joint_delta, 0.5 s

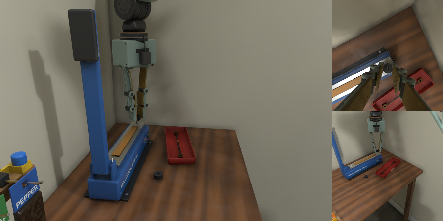R joints 22 55 76 0 50 -166, 905 -350 114, 0 0 -100, -58 -81 0, 25. Torso joints 160. Camera 692 451 400, 13 -94 -32, -99 -14 1

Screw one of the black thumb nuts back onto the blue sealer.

R500506503500490500494
